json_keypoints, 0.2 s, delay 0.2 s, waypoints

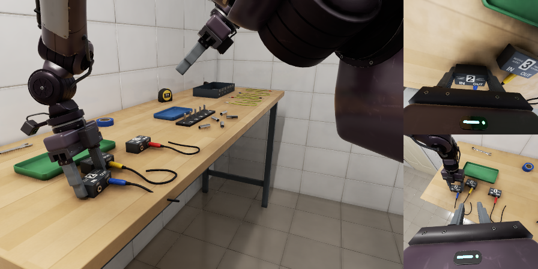R 412 277 247, 21 64 -74, 95 -31 0, 30. L 383 486 16, -16 -24 -96, 84 -54 0, 70. Camera -199 458 301, 89 -33 -31, -34 -94 1
{"right": {"points": [387.2, 201.1, 335.9, 388.6, 285.1, 246.6, 435.7, 269.6, 246.6]}, "left": {"points": [402.4, 515.4, 130.6, 420.6, 461.7, 15.7, 345.2, 510.5, 16.0]}}

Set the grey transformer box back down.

{"right": {"points": [387.0, 201.5, 336.1, 388.3, 285.2, 246.6, 435.4, 269.7, 246.6]}, "left": {"points": [402.0, 515.6, 131.2, 428.4, 457.3, 16.2, 337.3, 515.0, 16.6]}}
